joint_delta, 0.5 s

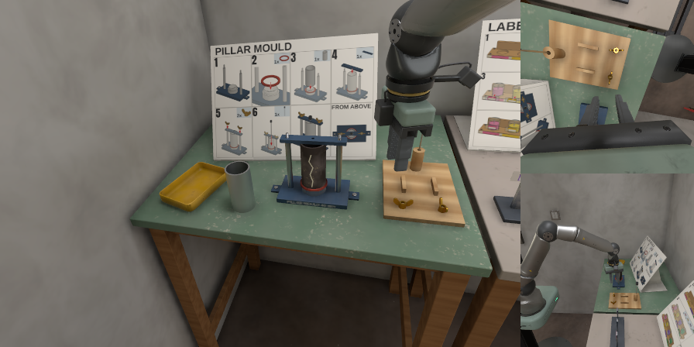R joints 3 30 27 96 -15 58 -78, 547 154 120, 0 0 -100, -96 -29 0, 30. Torso joints 437. Camera 8 213 460, 77 30 -57, 29 -95 -11

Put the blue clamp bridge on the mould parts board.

R376539483339506618686500
